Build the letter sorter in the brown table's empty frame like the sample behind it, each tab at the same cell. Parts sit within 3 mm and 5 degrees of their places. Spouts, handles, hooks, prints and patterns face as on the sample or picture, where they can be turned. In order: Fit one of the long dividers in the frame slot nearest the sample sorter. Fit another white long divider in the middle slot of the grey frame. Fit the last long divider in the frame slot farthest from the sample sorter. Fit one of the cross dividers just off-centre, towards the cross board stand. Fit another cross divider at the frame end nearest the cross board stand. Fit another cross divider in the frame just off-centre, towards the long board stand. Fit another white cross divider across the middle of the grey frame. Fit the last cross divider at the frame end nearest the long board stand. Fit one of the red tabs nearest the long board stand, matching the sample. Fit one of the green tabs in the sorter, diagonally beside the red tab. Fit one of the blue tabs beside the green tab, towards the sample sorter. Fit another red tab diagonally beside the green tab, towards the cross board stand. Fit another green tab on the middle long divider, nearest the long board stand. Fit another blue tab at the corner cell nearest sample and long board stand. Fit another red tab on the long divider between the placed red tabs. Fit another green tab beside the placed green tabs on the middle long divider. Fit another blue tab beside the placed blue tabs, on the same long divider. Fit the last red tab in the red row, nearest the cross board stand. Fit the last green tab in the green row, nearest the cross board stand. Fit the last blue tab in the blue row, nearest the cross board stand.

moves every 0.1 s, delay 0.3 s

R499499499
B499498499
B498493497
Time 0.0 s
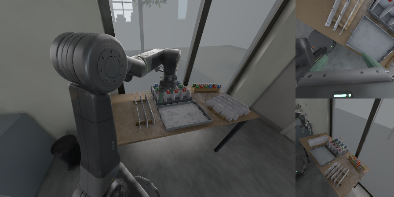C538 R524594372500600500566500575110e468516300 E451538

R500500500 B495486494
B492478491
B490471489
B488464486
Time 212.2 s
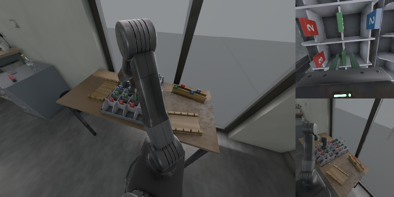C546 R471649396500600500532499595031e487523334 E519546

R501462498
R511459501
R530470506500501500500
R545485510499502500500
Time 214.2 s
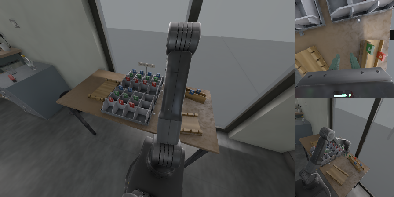C546 R554639416499600500542500591031e524526345 E519546

R553505512500502500500
R553505512500502500500
R553505512501502499500
R552504512501502499500
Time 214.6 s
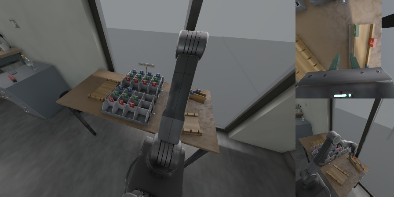C546 R578642421500600500545500589031e536533352 E519546

R552504512500502500500
R550506511500502500500
R545509510501502499500
R533510507501502499500
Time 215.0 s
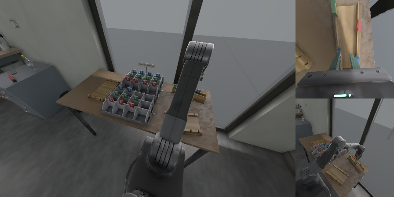C546 R601644427499600500548500588031e549544359 E519546

R518510503
R506507502
R501503500
hold
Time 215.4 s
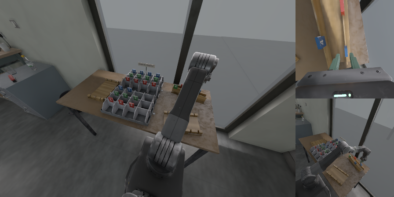C546 R618648431499600501551500586031e560558364 E519546

R499499499
hold
hold
hold
R498499500
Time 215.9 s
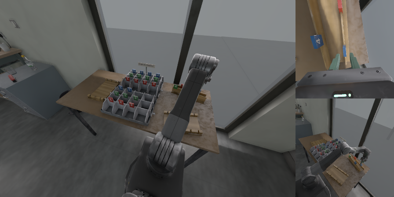C546 R619650431500600501551499586031e561560365 E519546

hold
R498499500
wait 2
R499505499
R499513499
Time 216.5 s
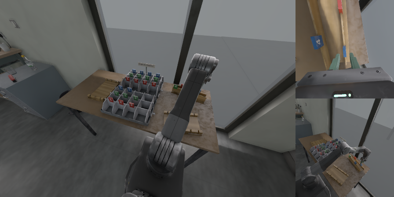C546 R619650431500600501551499586031e561560365 E519546

R499521499
R499524499
R499521499
R499515499
R499507499
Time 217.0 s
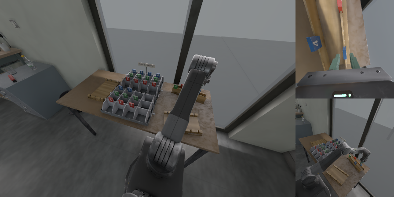C546 R619655431500600501551499586031e561562366 E519546

hold
hold
R499499500500500500469
hold
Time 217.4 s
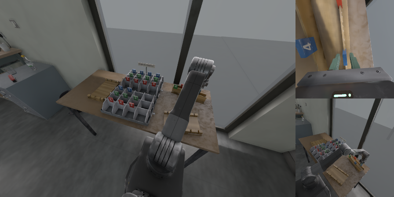C546 R619662431500600501551499586031e562565367 E519546

hold
hold
hold
hold
hold
